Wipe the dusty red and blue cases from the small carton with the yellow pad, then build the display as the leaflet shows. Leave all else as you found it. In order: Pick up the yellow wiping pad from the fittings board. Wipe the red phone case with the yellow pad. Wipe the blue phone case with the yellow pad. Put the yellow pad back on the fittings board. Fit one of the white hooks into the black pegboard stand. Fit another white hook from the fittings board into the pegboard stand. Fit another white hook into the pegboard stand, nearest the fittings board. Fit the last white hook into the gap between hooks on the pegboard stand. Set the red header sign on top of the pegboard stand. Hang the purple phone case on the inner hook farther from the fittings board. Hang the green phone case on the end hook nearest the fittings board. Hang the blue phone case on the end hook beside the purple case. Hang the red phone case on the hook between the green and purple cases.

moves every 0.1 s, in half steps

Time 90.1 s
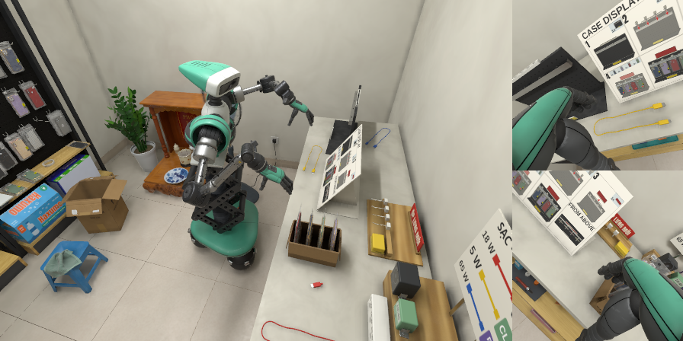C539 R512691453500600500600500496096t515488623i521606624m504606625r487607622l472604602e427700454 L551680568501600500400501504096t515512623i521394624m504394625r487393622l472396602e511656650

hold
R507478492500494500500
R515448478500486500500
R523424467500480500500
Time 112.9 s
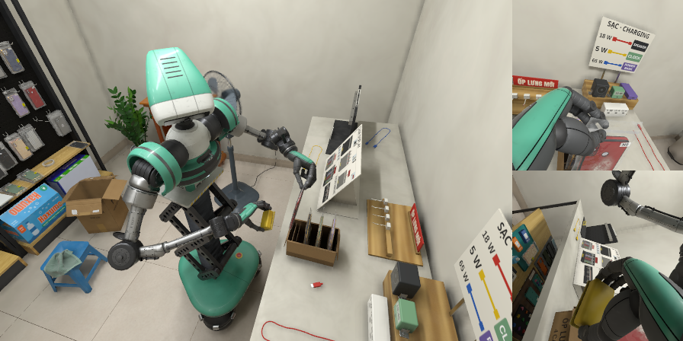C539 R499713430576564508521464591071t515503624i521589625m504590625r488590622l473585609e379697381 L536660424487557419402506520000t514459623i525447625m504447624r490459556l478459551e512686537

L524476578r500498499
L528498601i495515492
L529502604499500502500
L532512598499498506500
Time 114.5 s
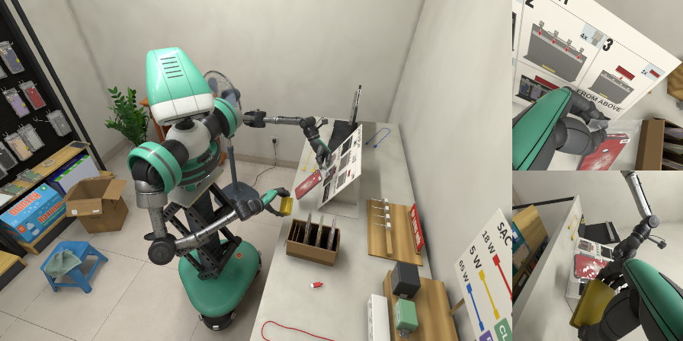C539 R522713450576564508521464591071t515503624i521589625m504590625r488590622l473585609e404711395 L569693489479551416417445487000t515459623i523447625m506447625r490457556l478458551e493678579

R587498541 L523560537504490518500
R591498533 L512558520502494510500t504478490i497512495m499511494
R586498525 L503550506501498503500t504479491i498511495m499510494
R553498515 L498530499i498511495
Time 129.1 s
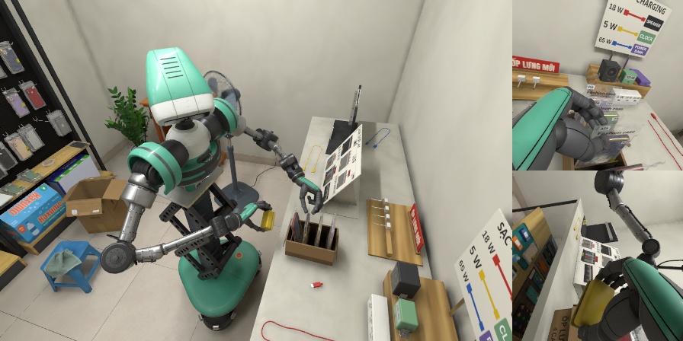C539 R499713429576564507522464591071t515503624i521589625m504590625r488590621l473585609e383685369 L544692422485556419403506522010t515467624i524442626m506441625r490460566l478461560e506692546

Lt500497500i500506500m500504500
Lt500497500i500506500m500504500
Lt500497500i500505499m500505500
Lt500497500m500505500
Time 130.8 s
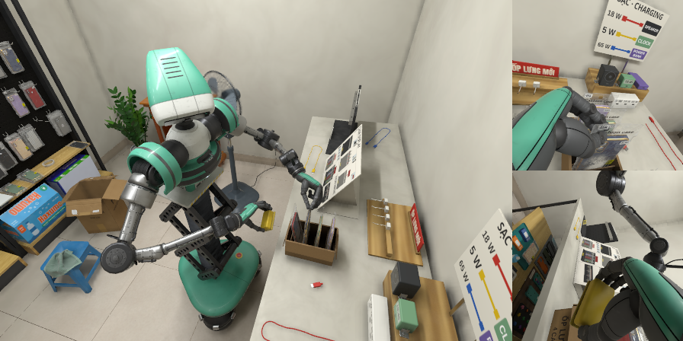C539 R500713429576564507522464591071t515503624i521589625m504590625r488590621l473585609e383685369 L544686422486556419402506521000t514461623i524451625m505448624r490460558l479460553e508689544

L500388500r499499499l500499499
L502388501
L503396506
L512434541r500498499l500499499
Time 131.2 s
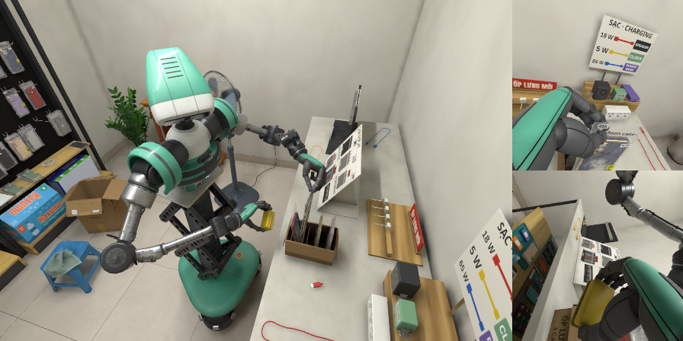C539 R499713429576564507522464591071t515503624i521589625m504590625r488590621l473585609e383685369 L544660422485557419403506522000t514461623i524450625m505449624r490459557l478459552e515680539

L524474578
L531498600e479484595
L532504603499500502500
L531512600501498507500
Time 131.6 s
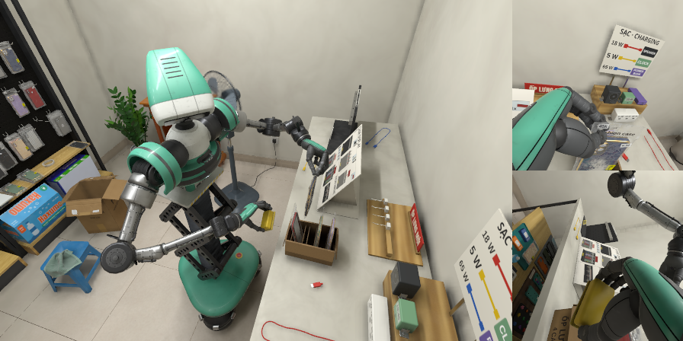C539 R500713429576564507522464591071t515503624i521589625m504590625r488590621l473585609e383685369 L549657438486557419402506521000t514461623i524451625m505449624r490457556l478458551e512676556

L530526593502494513500
L529542581502488522500
L529554574503484529500
L530562572504482531500
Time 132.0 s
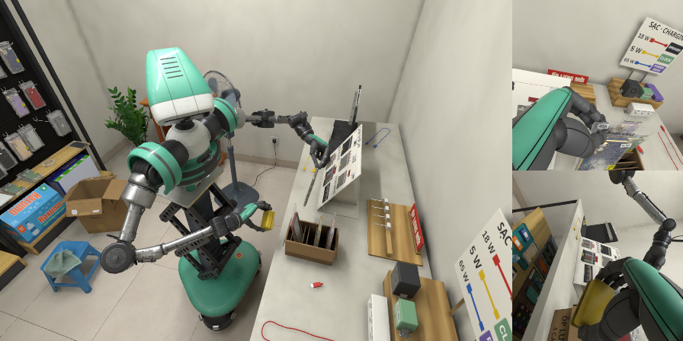C539 R499713429576564507522464591071t515503624i521589625m504590625r488590621l473585609e383685369 L556665458484555418401491514000t514461623i524451625m505448624r490457556l478458551e504673571

R504498505 L529562570506482532500
R525494529 L529562570506482532500
R552488555 L527562569504484531500e477472535
R567484570 L529564570504484531500
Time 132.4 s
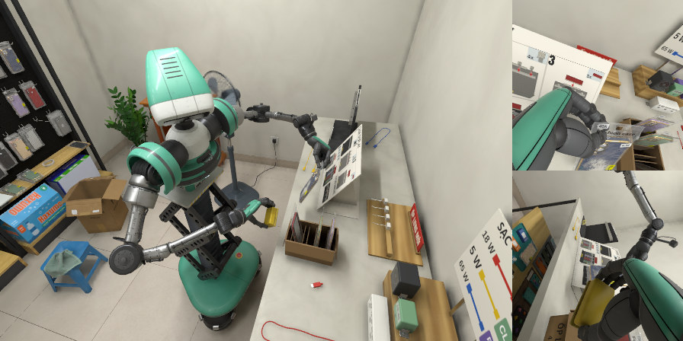C539 R505712435576564507522464591071t515503624i521589625m504590625r488590621l473585609e389692373 L562679473481553418405468501000t514461623i524451625m505448624r490457556l478458551e498668580

R570484569 L531562571504482531500i494516492
R573490563 L529560570506482532500
R576494558 L524560567504482531500
R582500550 L519562553504486527500
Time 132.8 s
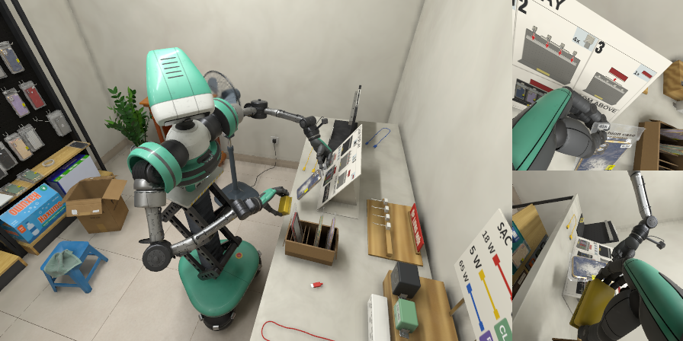C539 R520710448576565507522464591071t515503624i521589625m504590625r488590621l473585609e408703384 L569691487480551416416447488000t514461623i526451625m505448624r490457556l478458551e495664584

R587506541 L515562540503490520500
R590514532 L508558523
R584518524 L502550508501498503500
R553512512 L498530499i493516491
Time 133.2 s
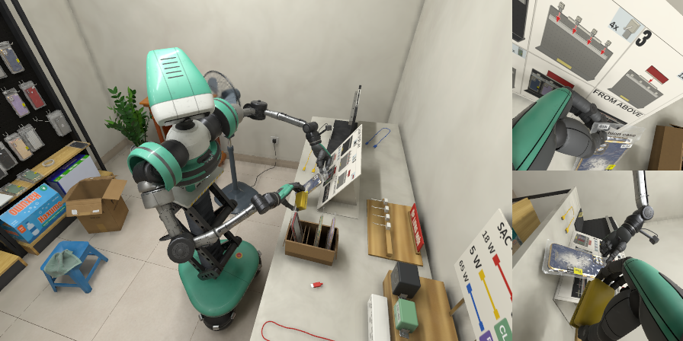C539 R539712456576565507522465591071t515503624i521589625m504590625r488590621l473585609e426704393 L571704493479550416422440484000t514461623i526451625m505448624r490457556l478458551e494667583

R519504503
hold
hold
hold
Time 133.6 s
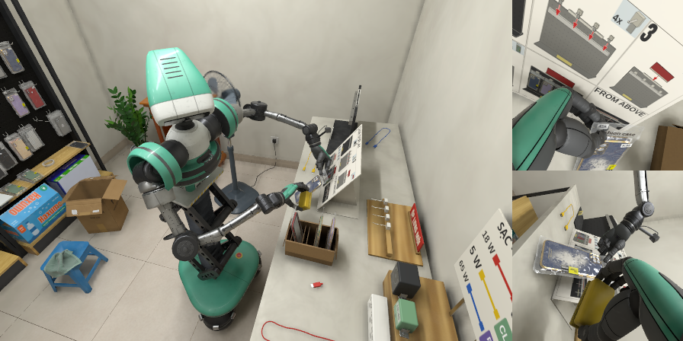C539 R541713456576564507522464591071t515503624i521589625m504590625r488590621l473585609e428704393 L571705492479550416421440484000t514461623i523450625m505448624r490457556l478458551e494667583

hold
R487520541497504501500e491524538
R474538583495510502500e484546577
R466542607492512502500e478554601
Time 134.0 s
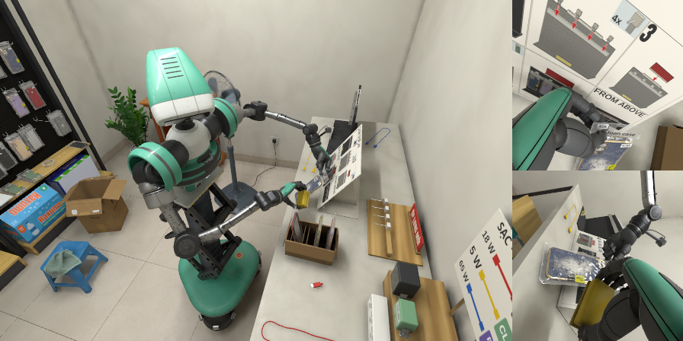C539 R539717464576565503525466591071t515503624i521589625m504590625r488590621l473585609e426709401 L571705492479550416422440483000t514461623i523450625m505448624r490457556l478458551e494667583

R468540603490512502500e477546603
R481542583492510502500e482530590
R495544561495508502500e490516570
R510544537
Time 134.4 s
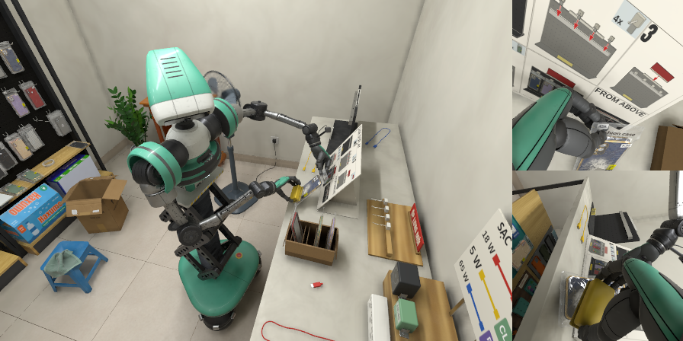C539 R535725480575566495532471590071t515503624i521589625m504590625r488590621l473585609e422716419 L571705493479550416421440484000t514461623i523450625m505448624r490457556l478458551e494667583

R519536519
R532502508 L500500500
R540468505t501515500i499492500m501496500
R546452502e556474493
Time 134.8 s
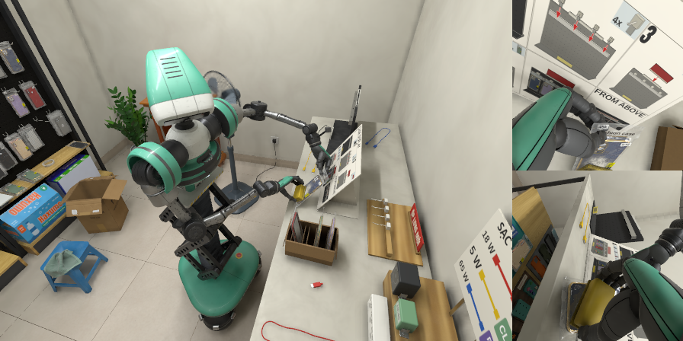C539 R540728484575566494532471590071t515503624i521589625m504589624r488590621l473585609e428714423 L571705493480550416421441483000t514461623i523451625m505448624r490457556l478458551e494667583

R547450500t501514500e566464478
R550450499t500514500e570456469
R542458497i499493500e563456470
R511492497e524482476
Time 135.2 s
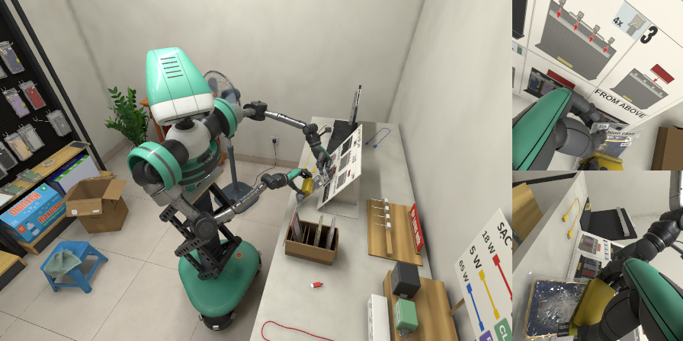C539 R549718485575566494532472590071t516503624i521589625m505589625r488589621l473585609e441706417 L571705493480550416421441483000t514460623i523450625m505448625r490457556l478458551e494667583

R478528495e482510486
R458550494e459526492
R455554494e454526494
R455554494e454524494
